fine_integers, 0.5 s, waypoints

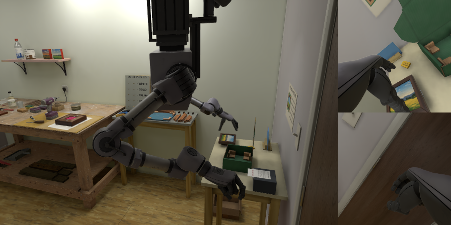R 239 -349 222, 40 -15 -91, 85 -31 42, 28, tips 15 26 125, 22 68 125, 5 68 125, -11 40 66, -27 38 59. L 353 498 135, 7 8 -99, -99 9 -7, 96, tips 15 12 123, 26 -105 124, 5 -106 125, -16 -106 122, -40 -102 103. Base. Camera 70 -1099 811, -8 94 -32, 100 8 -4
23854,-34937,22221,22611,15860,3489,2754,1493,2556,12472,2238,6825,12518,500,6796,12520,-1130,3993,6583,-2707,3772,5929,35305,49824,13485,-20474,22395,114,9600,1503,1199,12308,2592,-10545,12443,500,-10622,12529,-1612,-10633,12169,-3973,-10205,10317,0,0,0

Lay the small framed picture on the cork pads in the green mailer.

23848,-34929,22217,22614,15861,3488,2698,1501,2556,12476,2234,6830,12516,500,6801,12517,-1138,4014,6589,-2714,3770,5937,35624,52576,10427,-19171,24066,476,9600,1500,1194,12310,2591,-10540,12445,500,-10616,12531,-1612,-10632,12169,-3972,-10200,10319,-15,14,1
